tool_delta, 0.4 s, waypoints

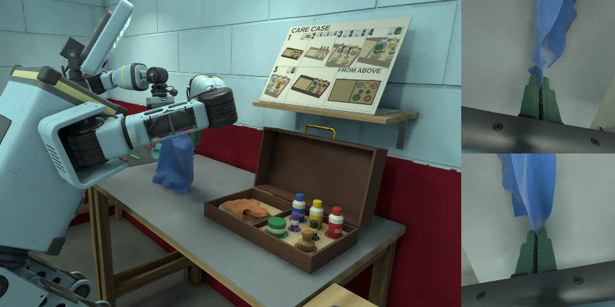R -128 282 1223, -10 99 11, 74 0 67, 2. L -282 246 1397, 10 99 -10, -74 1 -68, 2. Base. Camera 477, 1 25 97, 100 -3 0

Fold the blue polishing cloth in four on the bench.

R496530525500502500499 L496470526500503500498 B500500500
